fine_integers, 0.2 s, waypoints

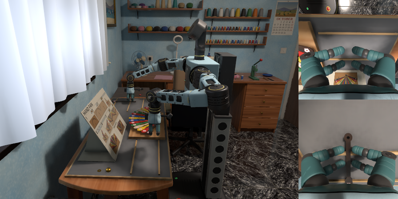R 537 -419 22, 0 0 -100, 0 100 0, 13, tips 19 -15 109, 19 15 109, -19 15 109, -19 -15 109. L 324 359 114, 0 0 -100, 0 100 0, 13, tips 19 15 109, 19 -15 109, -19 -15 109, -19 15 109. Base. Camera 320 1376 662, 3 -95 -32, -100 -3 1
53745,-41896,2160,-38,-31387,-49,1329,1857,-1491,10904,1857,1458,10892,-1857,1520,10897,-1857,-1475,10891,32389,35908,11372,44,-31379,-17,1316,1856,1468,10900,1857,-1467,10858,-1857,-1454,10891,-1857,1463,10891,0,0,0

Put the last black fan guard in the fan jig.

53737,-41924,957,-176,-31420,-31,1307,1857,-1447,10852,1857,1357,10736,-1857,1461,10911,-1857,-1454,10859,32369,35961,11353,-31,-31420,-40,1324,1855,1463,10905,1857,-1459,10871,-1857,-1478,10905,-1857,1452,10901,-8,-23,2
